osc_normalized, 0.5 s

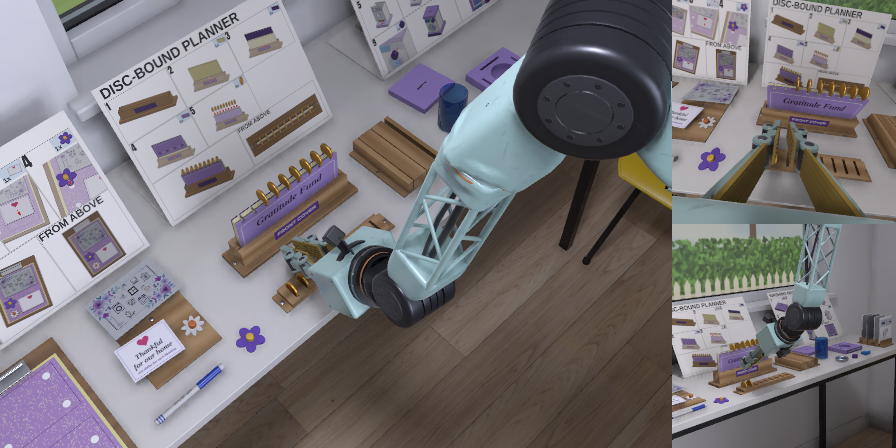R 1004 277 97, 81 -2 -59, -3 -100 0, 13. Camera 374 698 1186, 46 -37 -80, -69 -72 -6

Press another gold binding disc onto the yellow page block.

[-0.136, 0.036, -0.115, -0.003, 0.006, 0.004, 0.85]
